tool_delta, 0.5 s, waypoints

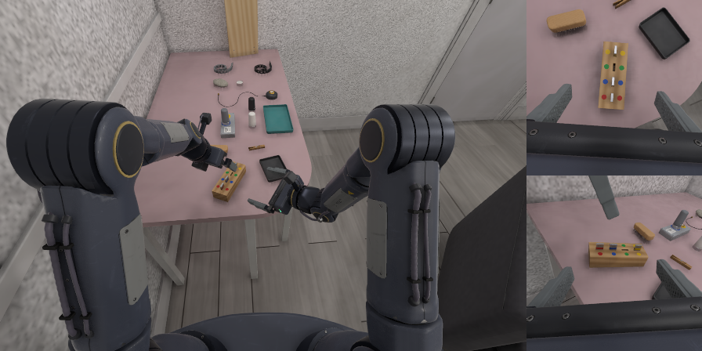R -4 600 474, -75 36 56, 49 -27 83, 110. L -147 563 537, 19 86 47, 93 0 -37, 110. Camera 736, 0 76 65, 100 0 0

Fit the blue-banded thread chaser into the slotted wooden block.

done
